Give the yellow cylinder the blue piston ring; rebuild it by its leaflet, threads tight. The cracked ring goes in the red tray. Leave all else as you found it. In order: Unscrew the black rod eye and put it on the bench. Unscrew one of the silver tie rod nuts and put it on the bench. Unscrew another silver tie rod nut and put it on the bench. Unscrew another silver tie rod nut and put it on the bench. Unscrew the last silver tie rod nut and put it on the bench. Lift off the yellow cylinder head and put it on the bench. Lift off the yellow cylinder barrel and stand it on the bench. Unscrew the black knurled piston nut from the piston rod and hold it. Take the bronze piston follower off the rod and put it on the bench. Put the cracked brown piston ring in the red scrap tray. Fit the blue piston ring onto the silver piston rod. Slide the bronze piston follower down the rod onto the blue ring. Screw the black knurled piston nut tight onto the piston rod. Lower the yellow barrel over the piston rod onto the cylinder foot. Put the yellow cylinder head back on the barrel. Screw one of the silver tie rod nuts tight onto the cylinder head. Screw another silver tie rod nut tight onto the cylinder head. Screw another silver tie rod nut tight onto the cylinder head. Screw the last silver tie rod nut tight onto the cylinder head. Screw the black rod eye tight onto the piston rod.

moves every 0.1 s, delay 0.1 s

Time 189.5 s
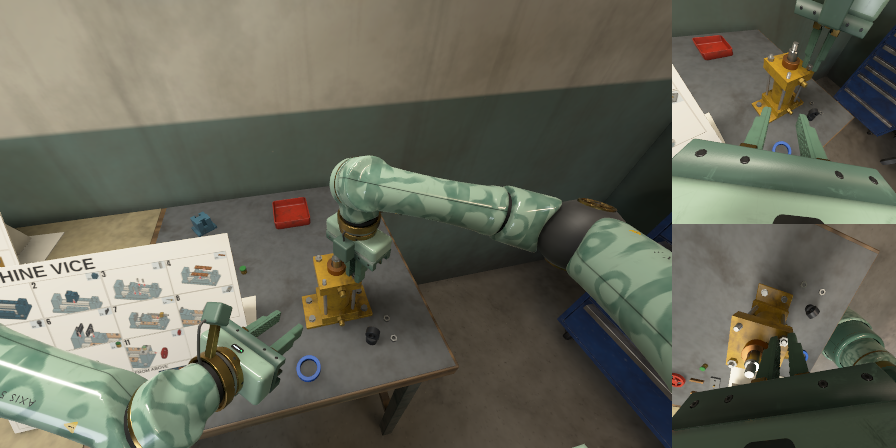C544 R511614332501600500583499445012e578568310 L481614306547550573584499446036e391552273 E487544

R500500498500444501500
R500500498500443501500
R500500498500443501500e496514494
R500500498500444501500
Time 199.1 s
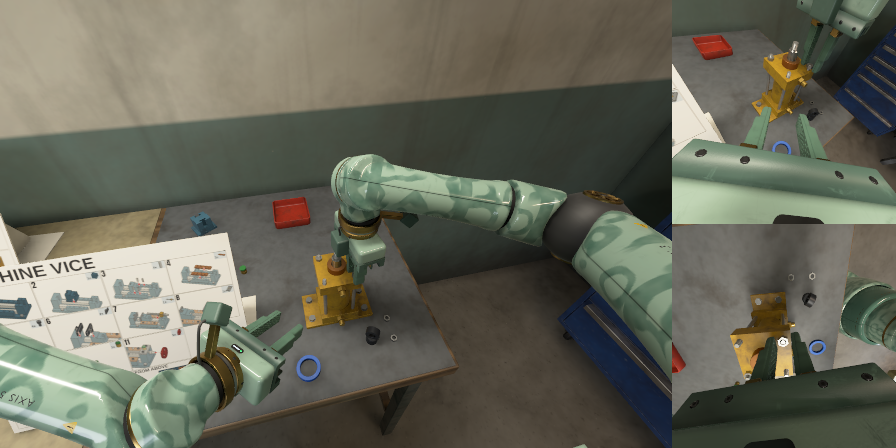C544 R511614332500600499514499401021e579561313 L481613306547550573584499446036e391552273 E487544

R500499500500556500500
R500499500500556500500e502493501
R500500500500556500500
R500500500500556500500
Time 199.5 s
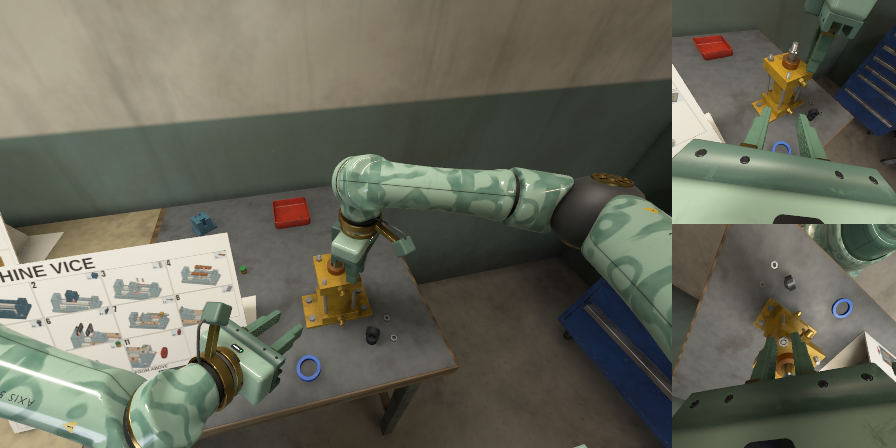C544 R511614332499600499442499419021e580557313 L481613306547550573584499446036e391552273 E487544

R500499499500556500500
R500499499500557500500
R501499500500552500486
R501499500499532500500
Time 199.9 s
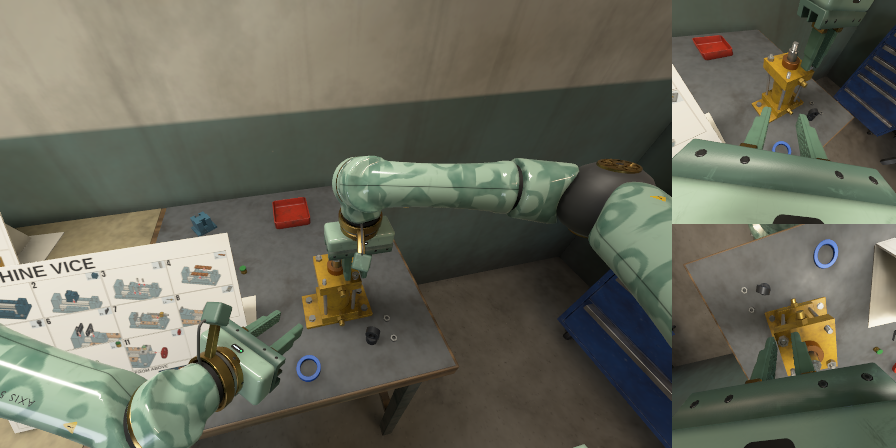C544 R510614332499600501400499492021e580553314 L481614306547550573584499446036e391552273 E487544

hold
R500499500500501500500
R500499500500496500500
R500499500500477500504
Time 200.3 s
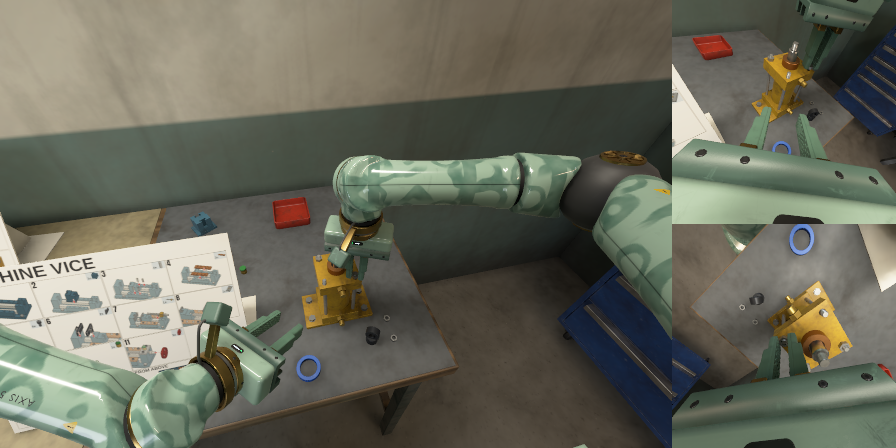C544 R511614332499600500402499521012e580551315 L481614306547550573584499446036e391552273 E487544

R500499500501457500500
R500499500500449501500e501513497
R500499499500447501500
R500499499500447501500
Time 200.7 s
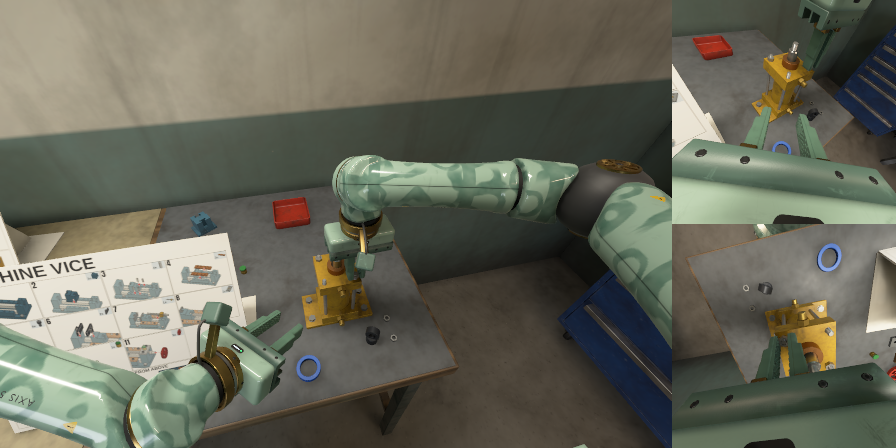C544 R511614332499600499406499466012e580555314 L481614306547550573584499446036e391552273 E487544

R500499499500447500500
R500499499500447500500
R500499499500447501500
R500499499500446501500
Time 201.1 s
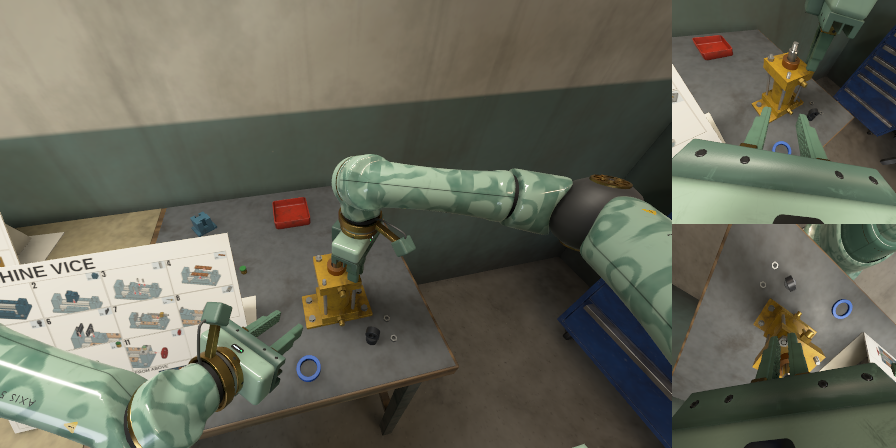C544 R511614332500600499461499408012e580559313 L481614306547550573584499446036e391552273 E487544

R500499499500447501500e498513497
R500500498500447501500
R500500498500446501500
R500500498500446501500
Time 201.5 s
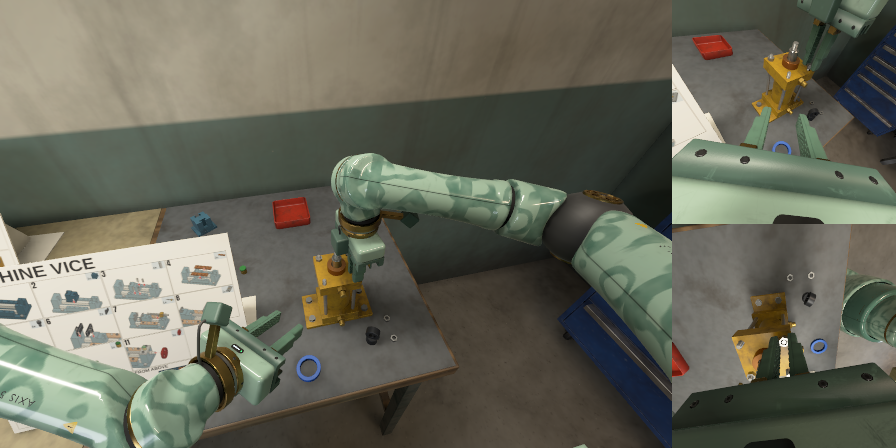C544 R511614332500600499542499409012e579563312 L481614306547550573584499446036e391552273 E487544

R500500498500446501500
R500500498500446500500
R500500498500446500500e497513495
R500500498500446501500
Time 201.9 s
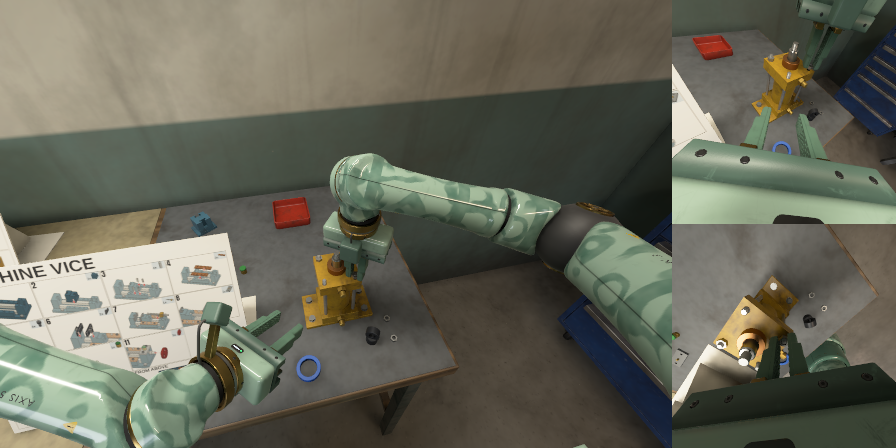C544 R511614332501600500595499470012e578567311 L481614306547550573584499446036e391552273 E487544

R500500498499447501500
R500500498499446501500
R500500498500446501500e497515494
R500500498500446501500
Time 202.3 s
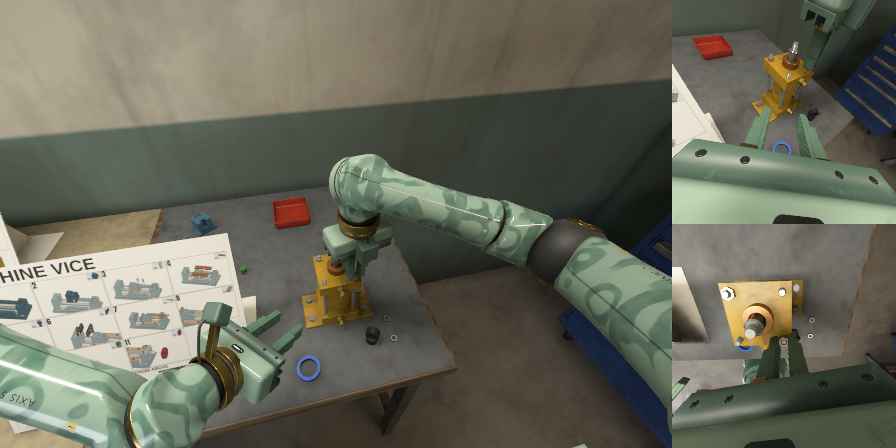C544 R511614332501600500587499549012e577573309 L481614306547550573584499446036e391552273 E487544

R500500498499447501500
R500500498499446501500e495514493
R500500498500450501500
R500498498500469501500
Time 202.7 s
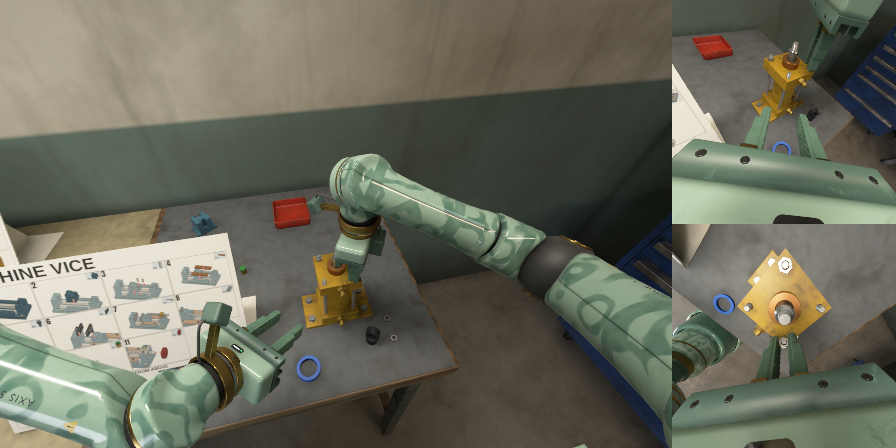C544 R511614332500600501522499598012e575579306 L481614306547550573584499446036e391552273 E487544

R500497498
R500497498
hold
hold
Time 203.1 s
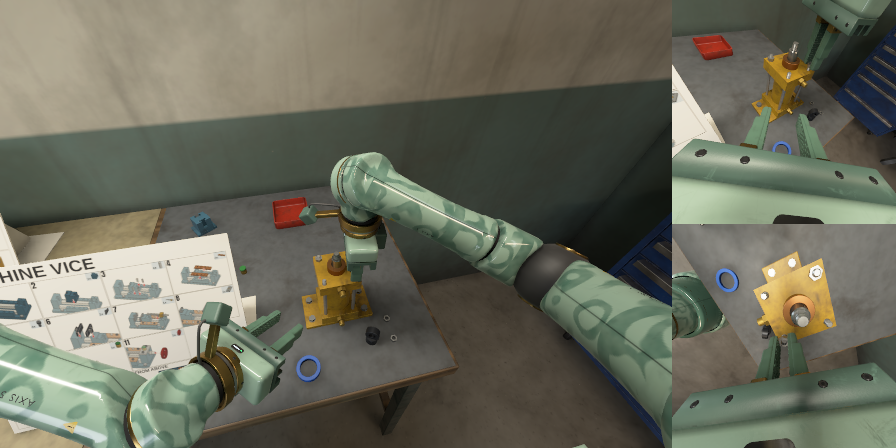C544 R511613332499600501495499600012e574580305 L481614306547550573584499446036e391552273 E487544

hold
R500491498500504500500
R500483496500508500500
R500487490500515499500
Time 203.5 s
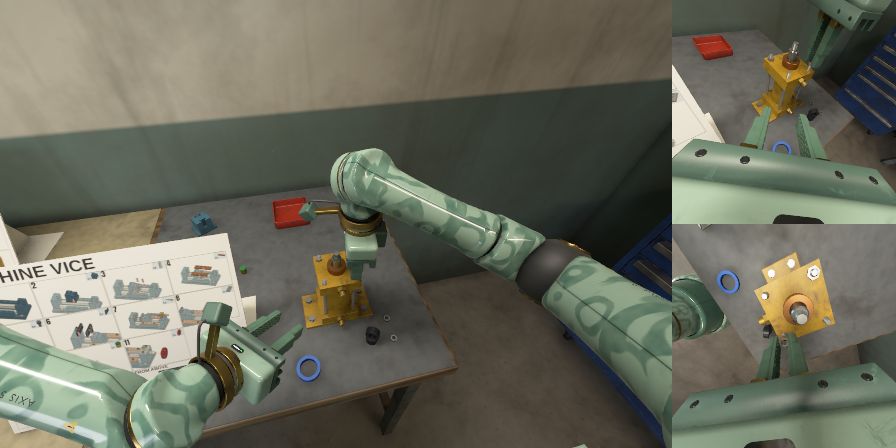C544 R510610332499600501499499600012e574579306 L481614306547550573584499446036e391552273 E487544

R499498484500522500500
R498510478500532500500
R497519473499541500500e506507495
R497526471499545500500e505513492
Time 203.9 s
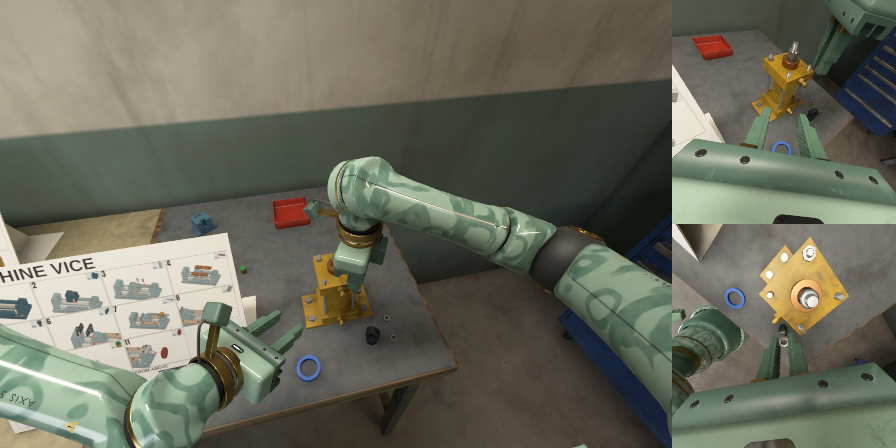C544 R510612324500600501539499592012e577574308 L481614306547550573584499446036e391552273 E487544

R497531472500548500500e505515490
R498534476500549500500e504517489
R498536479500549501500e503519487
R499539484500549500500e502521485
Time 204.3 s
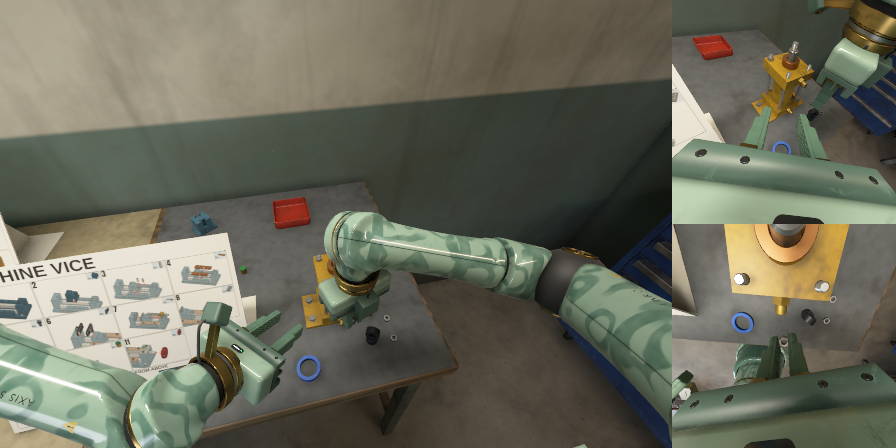C544 R509626312500600501591500542012e579581304 L481614306547550573584499446036e391552273 E487544

R499540490500548500500e500521483
R499538495500546500500e500520483
R500537498501543500500
R500529499501532500500
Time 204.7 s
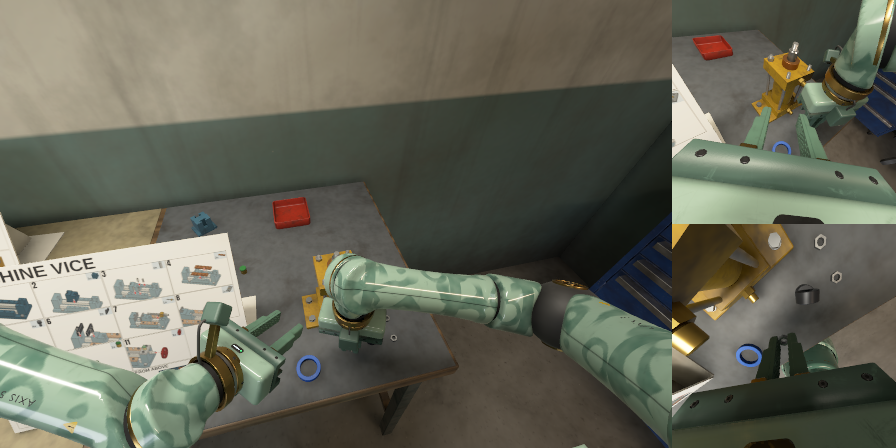C544 R508644309500600500596501470012e579590297 L481614306547550573584499446036e391552273 E487544

R500519500500520501500
R500513500500510501500
R501509500
R501504500
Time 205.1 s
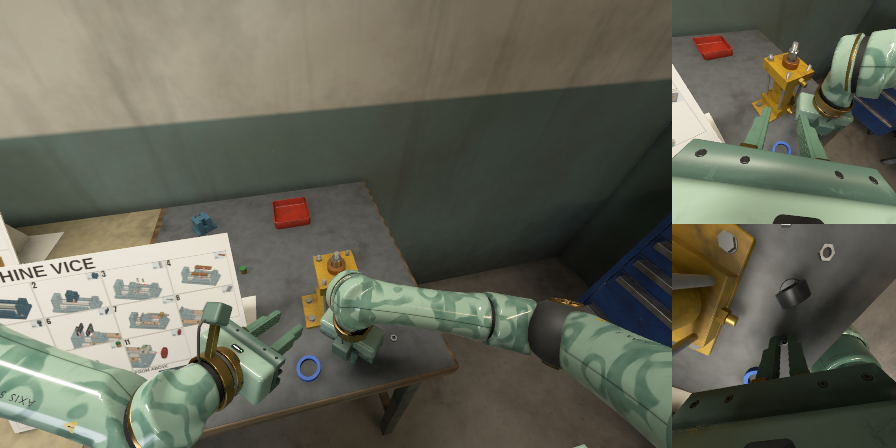C544 R508652309499600501584502446012e578595292 L481614306547550573584499446036e391552273 E487544

R500502500
hold
hold
R500502500500500500510
R500502500500500500509
